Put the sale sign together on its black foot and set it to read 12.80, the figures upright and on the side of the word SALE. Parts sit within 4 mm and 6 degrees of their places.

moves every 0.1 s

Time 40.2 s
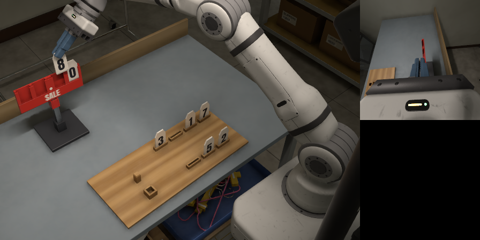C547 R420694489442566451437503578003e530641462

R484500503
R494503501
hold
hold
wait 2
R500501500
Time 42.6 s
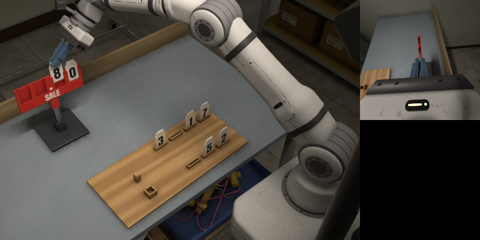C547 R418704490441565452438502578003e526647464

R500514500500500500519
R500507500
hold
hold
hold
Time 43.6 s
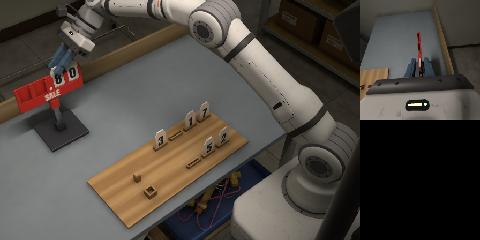C547 R418707490441565451438502578022e526647464

R514474505
R523472505
R535483501500500499500
R544500496
R550513492
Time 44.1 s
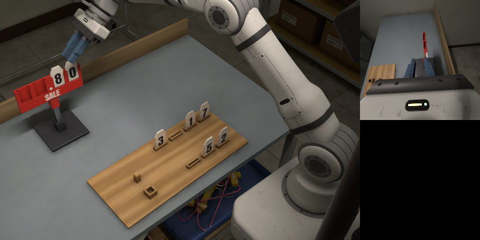C547 R431699491441565452438502578022e536636462

R553518492501499499500
R553520491
R553520491
R553520491500499499500
R553520491
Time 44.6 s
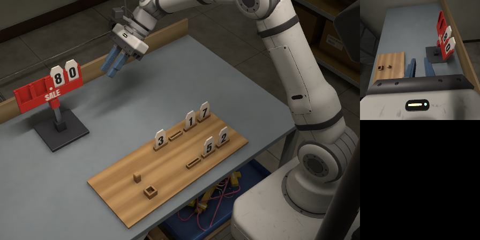C547 R458708486442565452437502578022e550623457

R553520491500499498500
R552520491
R553520491
R553520491501499499500
R553520491
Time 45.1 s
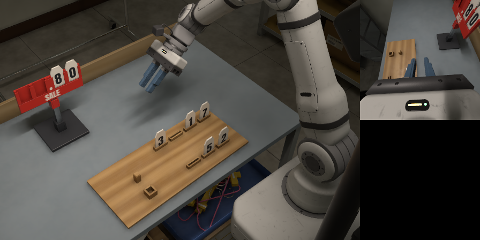C547 R484718481443566451437502577022e562617455

R553520492
R553521492500499498500
R552520492
R552520491
R553520491501499499500
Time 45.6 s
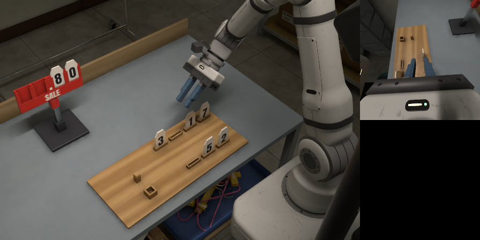C547 R511728477444567451436503577022e571614455

R553520492501498499500
R552520492
R550520493500499498500
R545519493
R530517494
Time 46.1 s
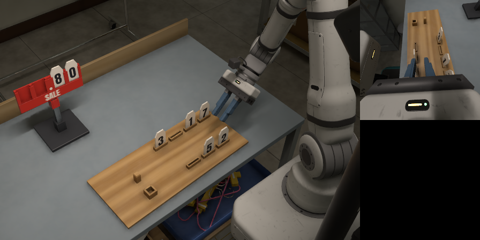C547 R536737472445568451435503576022e580614459

R515515495
R505509498
R501504500
hold
hold
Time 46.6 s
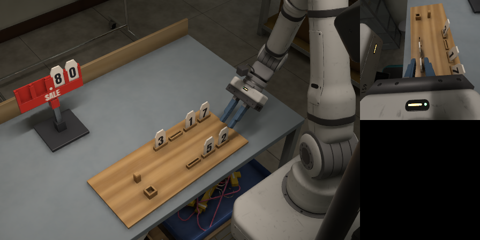C547 R540741471446568451435503576022e581616463

hold
R498506498
R496512497
R495516496
R495515496
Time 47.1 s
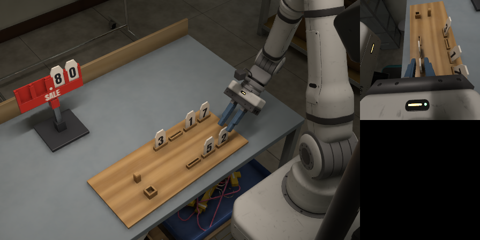C547 R539745470446568451435503576022e579618466

R497510497
hold
hold
R500499500500500500478
R500500500
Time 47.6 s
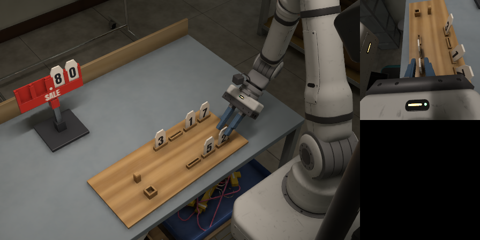C547 R538748469446568451435503576022e578619468

hold
hold
hold
hold
hold
hold
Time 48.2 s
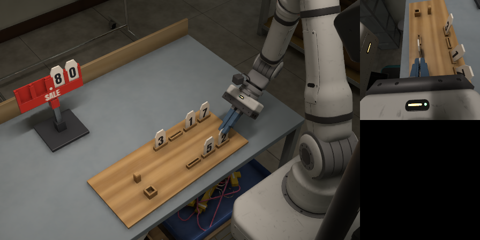C547 R538748469446568451435503576003e578619468

R500491499
R499480499
R491466500
R480459501
R464463503
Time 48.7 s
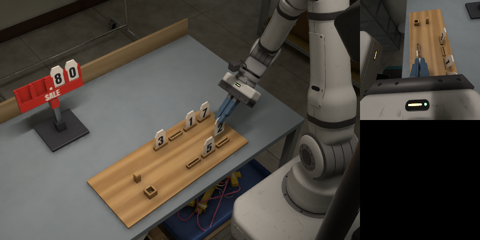C547 R533734470446569451435503576003e580613457

R451472503
R444479504
R443480505500501502500
R443480505
R443481505
